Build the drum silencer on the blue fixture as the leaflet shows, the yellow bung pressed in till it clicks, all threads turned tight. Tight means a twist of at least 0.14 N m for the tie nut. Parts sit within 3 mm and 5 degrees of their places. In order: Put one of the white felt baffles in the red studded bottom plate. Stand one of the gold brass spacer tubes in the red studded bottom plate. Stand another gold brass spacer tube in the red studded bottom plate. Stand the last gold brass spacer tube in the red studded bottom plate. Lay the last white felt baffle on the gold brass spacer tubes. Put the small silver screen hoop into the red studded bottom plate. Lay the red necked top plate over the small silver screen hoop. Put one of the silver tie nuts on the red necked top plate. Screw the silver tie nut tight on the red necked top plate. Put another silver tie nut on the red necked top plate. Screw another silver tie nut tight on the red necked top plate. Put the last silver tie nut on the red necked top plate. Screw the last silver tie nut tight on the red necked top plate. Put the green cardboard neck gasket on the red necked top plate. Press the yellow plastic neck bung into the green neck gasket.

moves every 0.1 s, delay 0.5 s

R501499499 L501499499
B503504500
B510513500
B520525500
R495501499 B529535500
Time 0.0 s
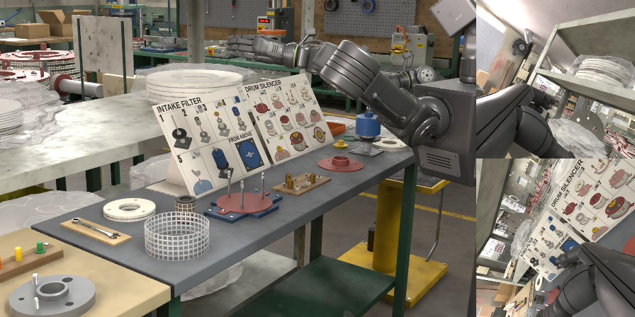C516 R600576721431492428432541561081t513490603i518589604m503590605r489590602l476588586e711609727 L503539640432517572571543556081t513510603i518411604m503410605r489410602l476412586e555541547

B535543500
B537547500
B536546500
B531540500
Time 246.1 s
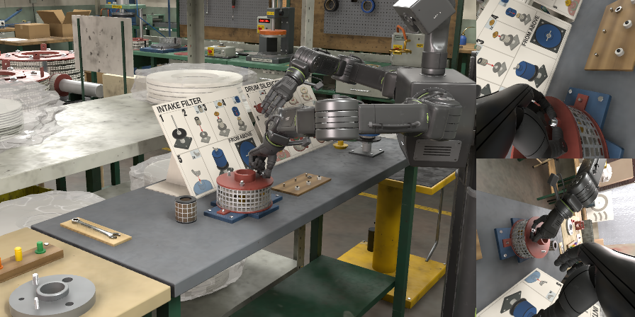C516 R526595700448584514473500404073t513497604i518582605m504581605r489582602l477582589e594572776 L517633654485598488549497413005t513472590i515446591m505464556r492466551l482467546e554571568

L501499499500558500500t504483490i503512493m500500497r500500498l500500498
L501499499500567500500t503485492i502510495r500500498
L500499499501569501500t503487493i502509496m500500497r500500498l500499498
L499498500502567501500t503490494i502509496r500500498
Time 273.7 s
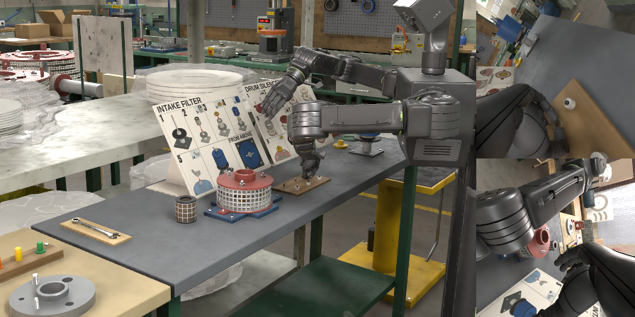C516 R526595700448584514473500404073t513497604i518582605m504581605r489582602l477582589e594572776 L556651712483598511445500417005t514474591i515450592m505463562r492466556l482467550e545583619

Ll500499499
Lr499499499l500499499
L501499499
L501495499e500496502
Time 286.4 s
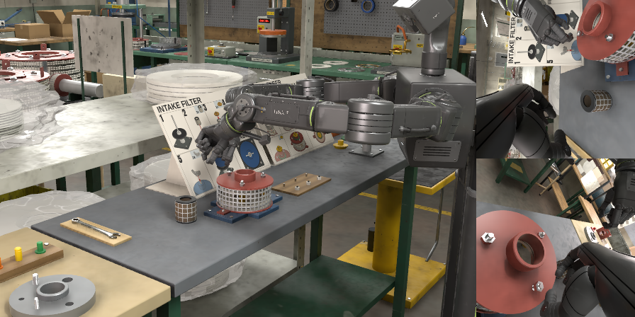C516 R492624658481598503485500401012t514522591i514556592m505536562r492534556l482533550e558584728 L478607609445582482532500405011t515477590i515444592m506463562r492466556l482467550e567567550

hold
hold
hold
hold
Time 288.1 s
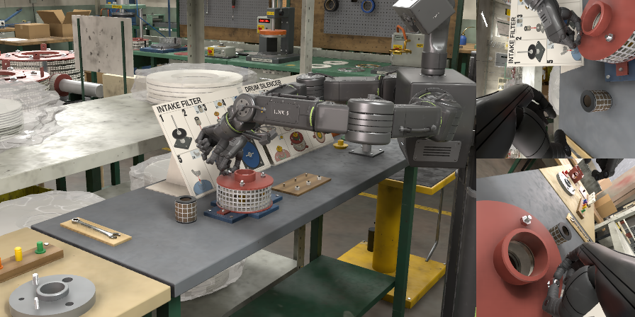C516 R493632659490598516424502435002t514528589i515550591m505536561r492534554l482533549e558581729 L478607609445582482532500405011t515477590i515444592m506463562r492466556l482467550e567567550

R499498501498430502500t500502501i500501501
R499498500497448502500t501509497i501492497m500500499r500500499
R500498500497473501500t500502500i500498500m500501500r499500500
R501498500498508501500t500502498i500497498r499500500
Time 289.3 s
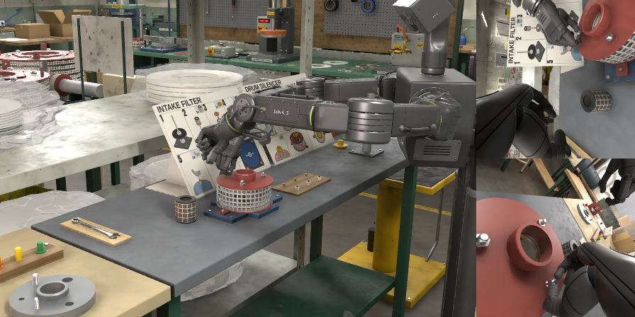C516 R492631659484598510453502412002t515529590i515551590m505537560r492534553l482533548e559583730 L478607609445582482532500405011t515477590i515444592m506463562r492466556l482467550e567567550

R500500502500435501500t502498500i498503500
R499499503499429501500
R499498502498430501500t499500501i499501501m500500503r500500503l500500502
R499498500497448502500t500506499i500495499m500500502r500500502l500500501
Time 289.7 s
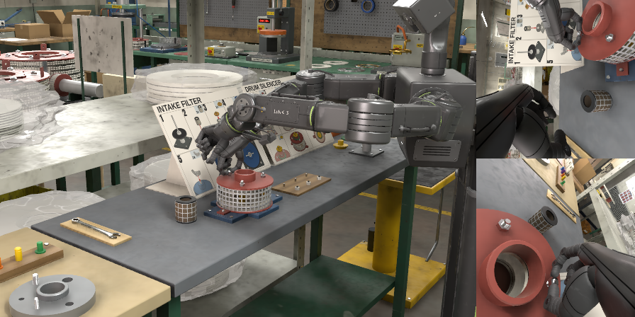C516 R493631659494598517408501460001t513529590i521550591m505537558r492534552l483533547e557578725 L478607609445582482532500405011t515477590i515444592m506463562r492466556l482467550e567567550

R500498500497473501500t501512495i502489495m500500499r500501499l500500499
R501499500498508501500t502517491i503485491m500500497r500500497
R502499500500537500500t501515492i502488493l501500498e500479506
R503499500500558500500t501513493i502489494m500500497r500500498l501500498
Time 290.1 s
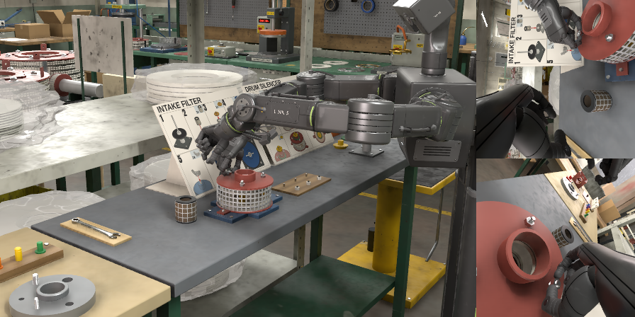C516 R493632659486598513442503419005t515527590i515553591m505537559r492534553l482533548e559581730 L478607609445582482532500405011t515477590i515444592m506463562r492466556l482467550e567567550

R503499500499568501500t501512494i502490494r500500498
R502499499499573502500t500510495i501491495m500500497r500500498l500500498 L501500500
R501499499499568502500t501507497i500493497
R500498499499532503500t501502499i501497499m500500501r500500501l500500501e497495485
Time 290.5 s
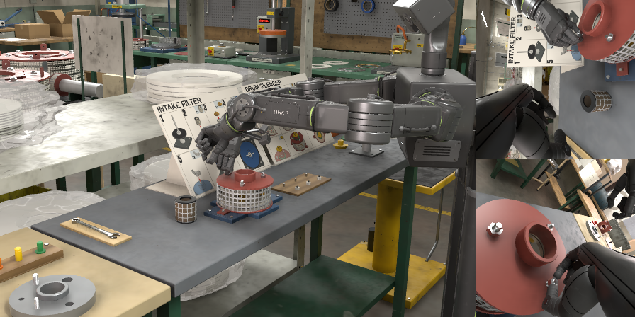C516 R492631659482598504478500402003t515529590i516551591m505537560r492534553l482533548e559585729 L478607609445582482532500405011t515477590i515444592m506463562r492466556l482467550e567567550

R500499500499490502500t501499500i501500500
R501499501499454501500t501499500i501502500
R500499501500436500500t501498500i501503500
R500499502499429501500
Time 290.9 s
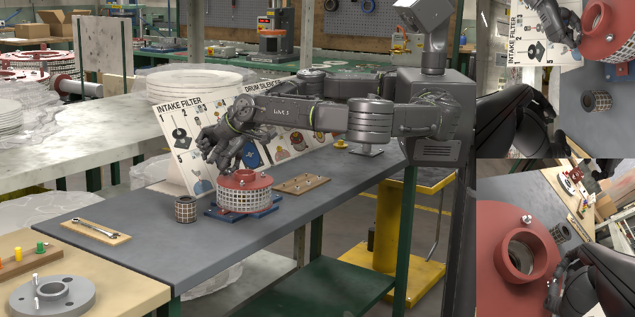C516 R493631659490598515425502434002t514530590i516551591m505537556r492534551l483533546e558577729 L478607609445582481532500405011t515477590i515444592m506463562r492466556l482467550e567567550

R499498501498430502500t500501500i498498500m500500505r499500504l500500503
R499498500497448502500t500505498i498495498r499500503
R500498500497473502500t501512495i500490495m500500501r500501500l500500501
R501498500498508501500t501516492i502487493m500500497r500500498l500500498e500495502
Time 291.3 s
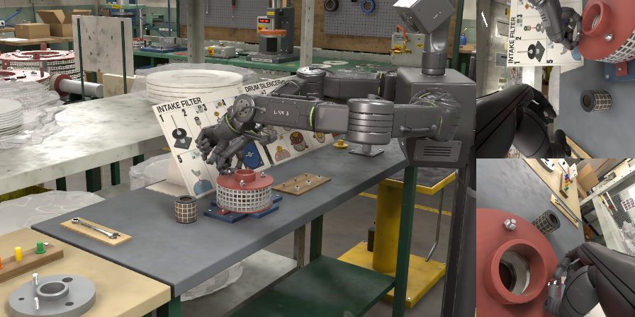C516 R493631659491598516417501445004t514528590i516552591m505537557r492534551l482533547e558576727 L478608609445582482532500405011t515477590i515444592m506463562r492466556l482467550e567567550

R501499500499537500500t501515493i502489494r500500498l501500498
R502499500500558500500t501514493m500500497r500500498l501500498e499468500
R502500499499568500500t500511494i502490494m500500497r500500498l501501498
R502500499499573501500t501509495i502491495r500500498l500500498
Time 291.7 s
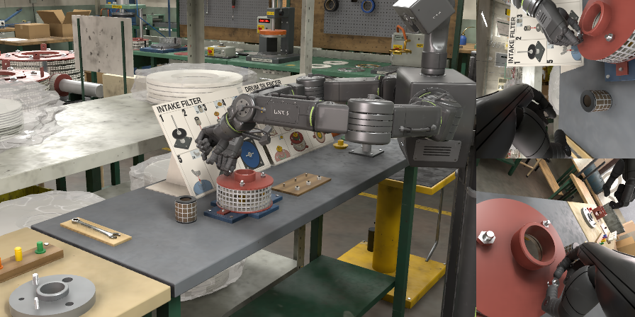C516 R492631659483598507472502404004t515528590i515551591m505537561r491534554l482533549e558583729 L478608609445582482532500405011t515477590i515444592m506463562r492466556l482467550e567567550

R502499499499568502500t500507497i501493497l500500499
R501499499499532503500t501502499i501497499m500500501r500500501l500500501e497493485
R501499499499490502500t501499500i500501500
R501499500499455501500t501499500
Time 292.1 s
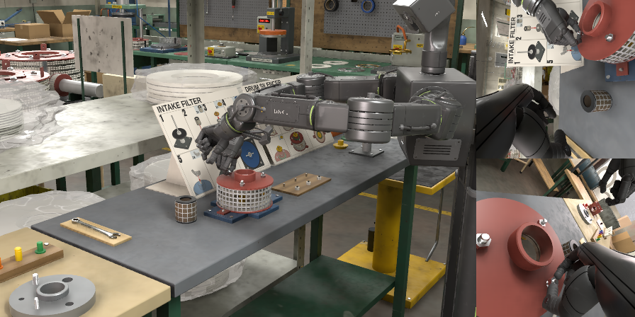C516 R492631659484598510453502412002t515530590i515551591m505537558r492534552l483533547e559580730 L478607609445582481532500405011t515477590i515444592m506463562r492466556l482467550e567567550

R500500502499438500500t501498500i499503500
R499499502499432501500
R499498502498431502500t499501500i500499500m500500506r500500504l500499503
R499497500497446502500t500504499i501496499m500500505
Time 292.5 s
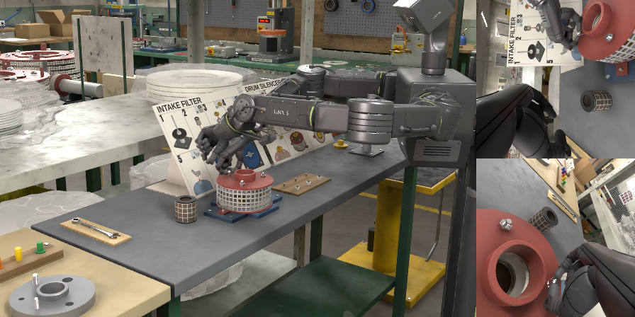C516 R493631659494598518409502460002t514529590i515551592m506537556r492534551l482533546e557574724 L478608609445582482532500405011t515477590i515444592m506463562r492466556l482467550e567567550

R500498500497468502500t501511496i502490496m500500501r500500501l500500501
R501499500498502501500t502516492i503486492m500500497r500500497l501500498e499497500
R501499500500533500500i502488493r500500497
R502499500500555500500t501514493m500500497r500500498l501500498
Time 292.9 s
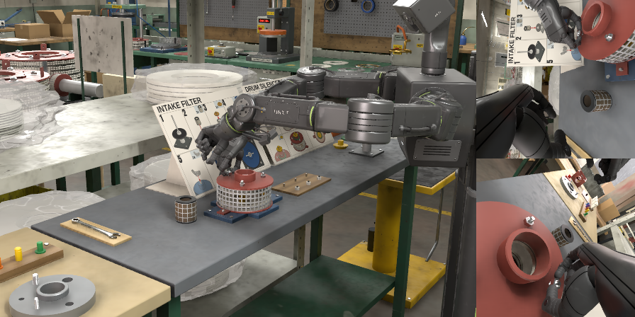C516 R493632659487598513441503419005t515527590i515553591m505537557r492534552l482533547e558577730 L478608609445582482532500405011t515477590i515444592m506463562r492466556l482467550e567567550

R502500500500565500500t500512494i502490494m500500497r500500498l500500498
R502500500499570501500t500511495i502491495r500500498
R502500499499572502500t501509496i502492496m500500497r500500498l500500498
R501499499499559503500t501508496r500500498
